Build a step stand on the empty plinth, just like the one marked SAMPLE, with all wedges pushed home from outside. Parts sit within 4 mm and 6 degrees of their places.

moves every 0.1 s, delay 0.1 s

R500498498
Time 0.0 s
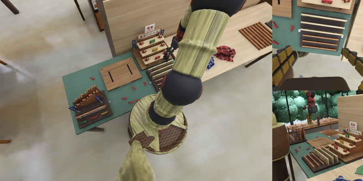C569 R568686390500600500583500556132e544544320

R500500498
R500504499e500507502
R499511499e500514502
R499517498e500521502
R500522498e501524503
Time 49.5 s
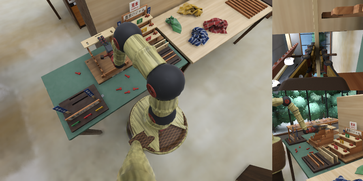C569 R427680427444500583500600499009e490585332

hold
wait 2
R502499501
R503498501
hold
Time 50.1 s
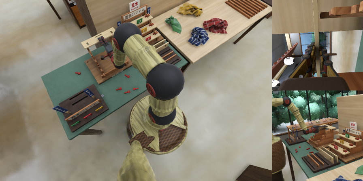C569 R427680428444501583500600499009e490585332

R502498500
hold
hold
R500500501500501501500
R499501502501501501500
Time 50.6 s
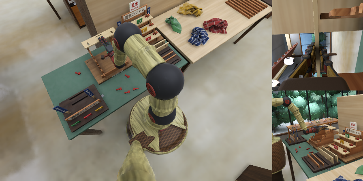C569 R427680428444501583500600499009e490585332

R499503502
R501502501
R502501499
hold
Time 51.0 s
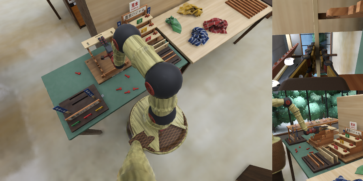C569 R427682429444499583499600500009e489588333

hold
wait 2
R501499500499500501515
hold
hold
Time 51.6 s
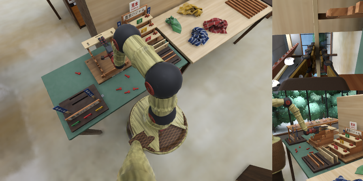C569 R427682429444499583499600500009e489588334

hold
hold
R501497499500500500500
hold
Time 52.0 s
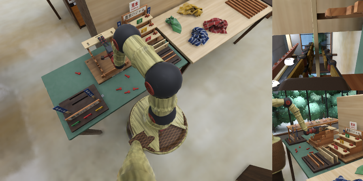C569 R427682429444500583499600500024e489588333

hold
hold
hold
R507499492
R513498484500500500540
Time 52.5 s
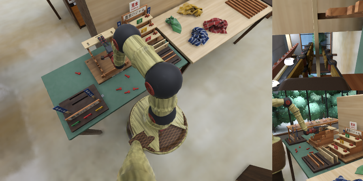C569 R427682429444500583499600500024e489588333

R516497479499500499540
R513494482496500497540
R508491490489501492540
R503485497481502487540
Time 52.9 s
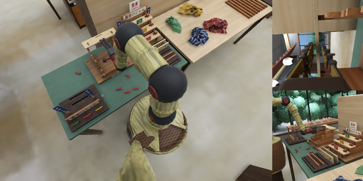C569 R432681421444505583502600496024e491583330

R499479504474502483540
R497477506470501480540
R495477509470500479540
R493479511471500480540
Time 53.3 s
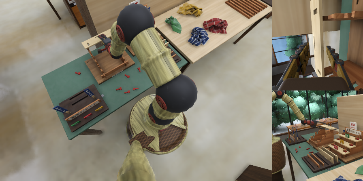C569 R430673424454550573527587458058e498557318

R491481513472500481535
R491482514472499481500
R491482514471499481500
R492484514472500481500
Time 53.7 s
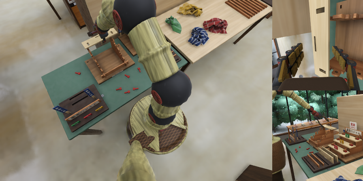C569 R427667428468580550545560433089e497552320

R493489513473500482500
R494495511474499483500
R496506508476499485500
R497518506480499487500
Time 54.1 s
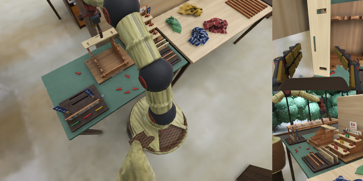C569 R424664433492599513555515418093e484565339

R500525503486500491500
R501522500493500496500
R503513498498500499500
R503505498
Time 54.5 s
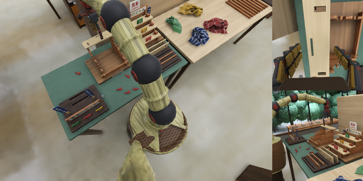C569 R424672433500600499556499417093e479576347

hold
hold
hold
hold
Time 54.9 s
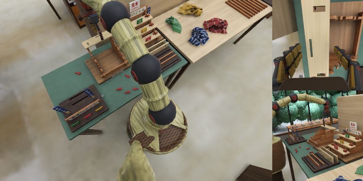C569 R423673434500600499556499417093e478577348

R501503498
R501507497
R501513498501500500500
R501514499
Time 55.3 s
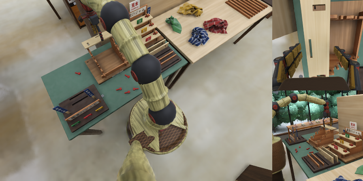C569 R423675434500600499556499417093e478578348

R502513499
R502509499
hold
hold
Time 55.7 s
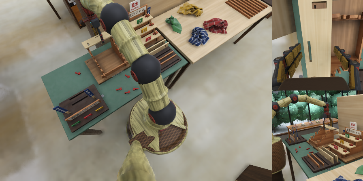C569 R423681434500600500556500417093e478579349

hold
R501498499500500500466
hold
hold
hold
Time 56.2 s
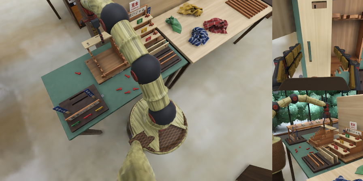C569 R423681434500600500556500417092e478579349

hold
hold
hold
hold
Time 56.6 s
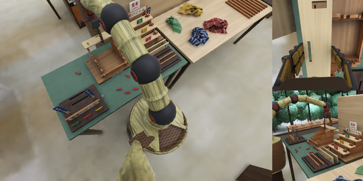C569 R423681434500600500556500417072e478579349

hold
hold
hold
hold
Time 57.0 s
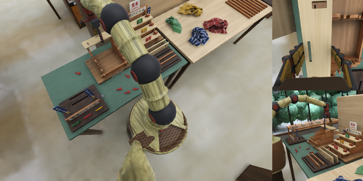C569 R423681434501600500556500417071e478579349

R503492498500497501500
R504487496500492501500
R507485491500482500500
R509489484500472500500
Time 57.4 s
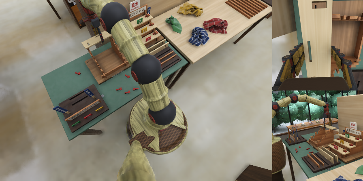C569 R424679433500600500560500420071e479578348

R511493480500463500500
R513495478500458500500
R514497477500456499500
R514498477500455499500
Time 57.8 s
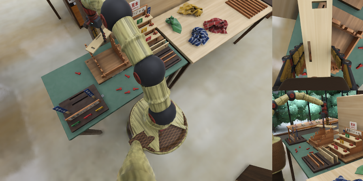C569 R428676425500600501593501464071e482568341

R514498477500455499500
R514498476499455500500
R514498477499456500500
R514499477499456500500
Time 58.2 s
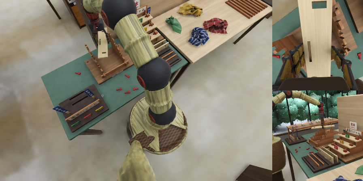C569 R433676416500600501597500525071e486561335

R513499477500455500500
R513499476500455500500
R514498476500455500500
R514498477500455500500
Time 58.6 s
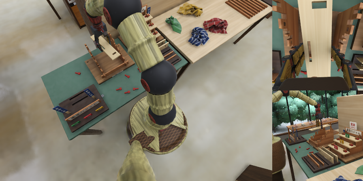C569 R438677407499600501564500577071e490556329

R514499477500455500500
R514502477500455499500
R514506477500455499500
R513513477500456500500
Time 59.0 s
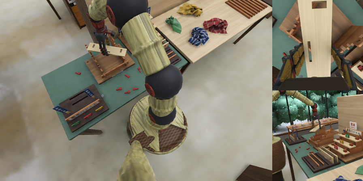C569 R443677398499600501506499600071e493552323

R512524479499459500500
R511534481499464500500
R509542486500474500500
R506542491500483500500
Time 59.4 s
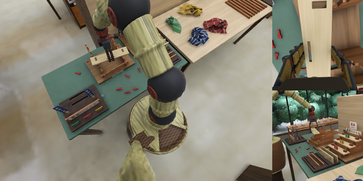C569 R446686391499600499458500591071e493552323

R504534495500492500500
R502522498
R502509499501500501500
hold
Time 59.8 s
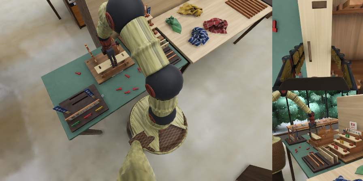C569 R448701388500600499444501583071e490558327

hold
R501498500
hold
R500499500500499500500
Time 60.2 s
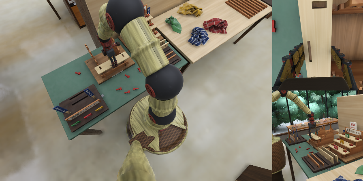C569 R448702388499600500444500583071e490558327

hold
R502501500
R502504500
R502512500
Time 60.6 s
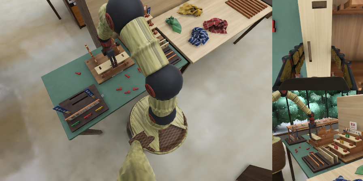C569 R448703388499600500443500582071e490559328

R501518500
R501522499
R501520500
R501518500
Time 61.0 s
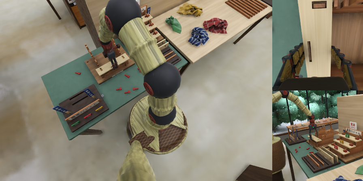C569 R448709388500600499443500582071e488563330

R502514500
R502508499
R501502499
R501500499
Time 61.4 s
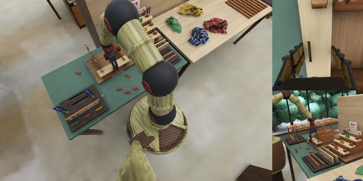C569 R448716388499600500443500582071e486566332

hold
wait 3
R501500500500500500515
hold
hold
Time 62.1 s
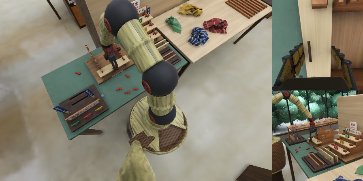C569 R447716389499600500443500582071e486566333

hold
hold
hold
R502498499
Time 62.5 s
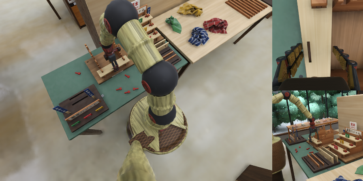C569 R448716388499600500443500582087e486566333

hold
hold
R501497500
R501488499
R501478498500500500460
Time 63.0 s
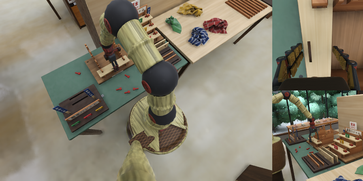C569 R448716388499600500443500582087e486566333

R503472493500501500460
R507474484500503500460
R513482467500506500500
R518491452500509500500
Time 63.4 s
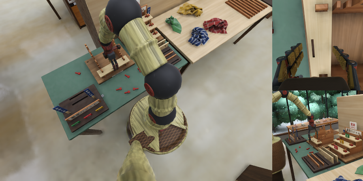C569 R449706384499600500446499584086e490558324

R522502439499511500460
R523508435499512500462
R523516435499513499500
R522522439499512499500
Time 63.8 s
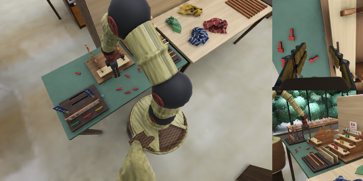C569 R457708361499600501459499591057e494552313

R518528450499510500500
R514531463499507500500
R509527479
R505520491
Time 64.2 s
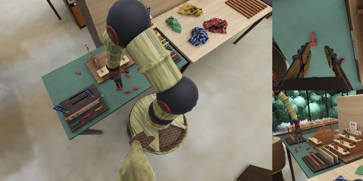C569 R463719343500600500471500596040e491556312

R502510498
hold
R501498499
hold
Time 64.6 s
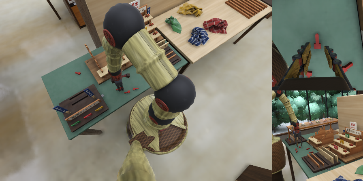C569 R464724341500600500471500596040e490557313

hold
R501502500500501501500
R501506500
R502509500
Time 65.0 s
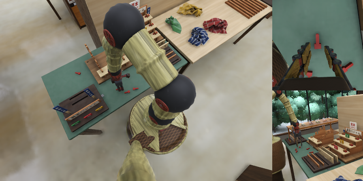C569 R463724341500600500472500596040e489558314

R501509500
R501508500
R501506499
Re493503510
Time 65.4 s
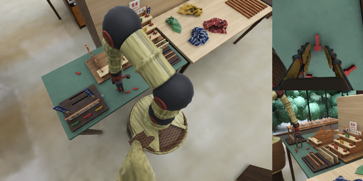C569 R463728341499600500472500596040e487561316

hold
hold
R501499500500501500469
hold
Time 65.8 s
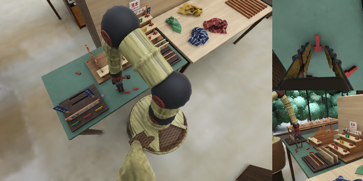C569 R464729341499600500472500596040e487561316

hold
hold
hold
hold
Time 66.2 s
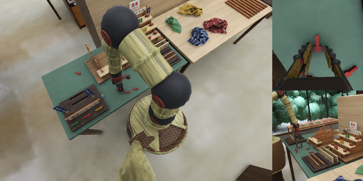C569 R464729341500600500473500596034e487561316

hold
hold
hold
hold
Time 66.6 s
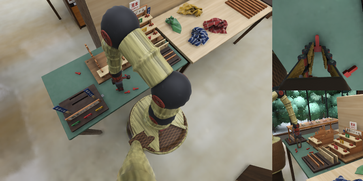C569 R464729341500600500473500596021e487561316

hold
hold
R502491503500499500500
R503483509
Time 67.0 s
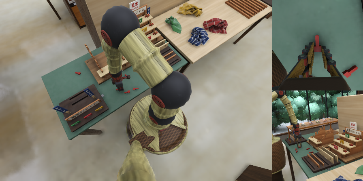C569 R464729341500600500473500596021e487561316

R506476523500497500500
R510475536500495500500
R513473550500494500500
R514471558500493500500
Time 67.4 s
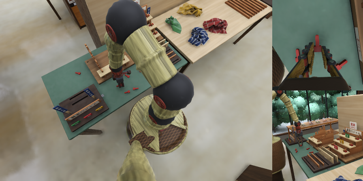C569 R466720352499600500468500595021e494556318

R515470562500492499500
R515471562501492499500
R515472562501492499500
R515474562501492500500
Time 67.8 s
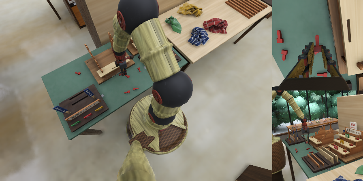C569 R471709375499600499458500591021e501554324

R515476563501492500500
R515479563501492500500
R514487557501493499500
R512495549501494499500
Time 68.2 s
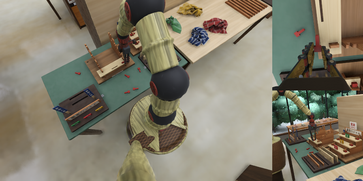C569 R476701397499600499449500586021e504556331

R509508534501496499500
R506517521502497500500
R503521508
R501517501
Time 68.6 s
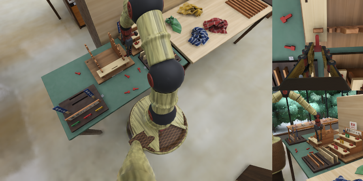C569 R481705413499600499444500583021e505564341

R500509498
R500503498500500500500
hold
hold
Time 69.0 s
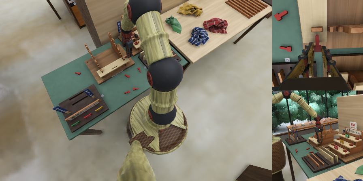C569 R481708413499600500444500583021e504565343

R500498499
hold
hold
R499498498
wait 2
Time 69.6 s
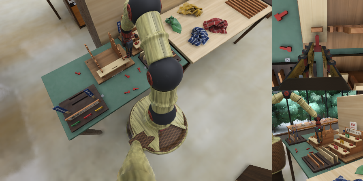C569 R480708413499600500444500583021e504565343

hold
R498500498
R496502496501500500500
R495502495
R495500495
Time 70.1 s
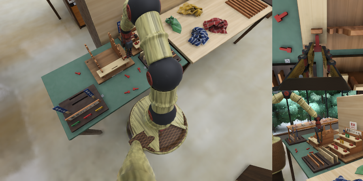C569 R479709412499600500444500583021e503565342

R497499497
R499500498
hold
hold
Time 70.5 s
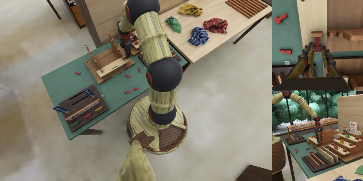C569 R478710412499600500444499583021e503565342

hold
hold
hold
R501500499
hold
hold
R500500499500500500511
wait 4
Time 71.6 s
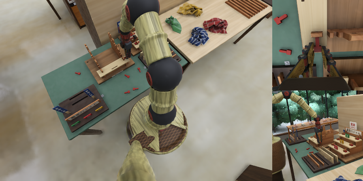C569 R478710412499600500444499583022e503566343

R501498499
hold
hold
hold
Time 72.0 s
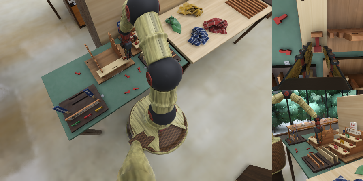C569 R478710412499600500444499583032e503566342

hold
R509497505
R517497509500500499500
R520497502
R515498490
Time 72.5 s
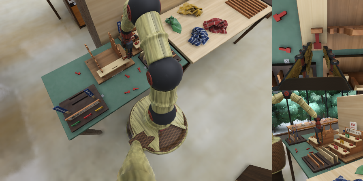C569 R481710414500600500444500583032e505566343

R504498485
R495497488
R490498491
R489499493
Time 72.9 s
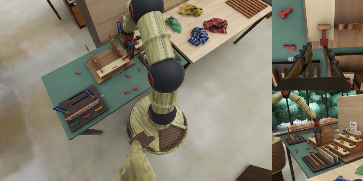C569 R484710410500600500444500583032e505564341

R489499492
R490498492
R492497493
R494498494
